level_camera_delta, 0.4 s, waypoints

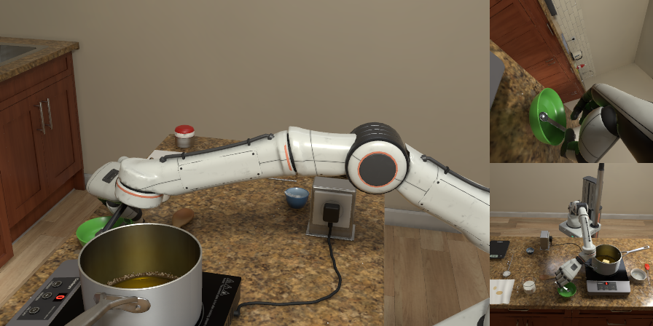R -262 637 1158, 12 81 57, -77 -28 57, 10, tips 24 44 155, 25 89 157, 8 62 105, -14 58 93, -31 57 83. Camera 696, 1 40 92, 100 -2 0

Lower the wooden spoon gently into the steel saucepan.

R500493499500500500509t500494500i499506500m500500500r500499501l501499501
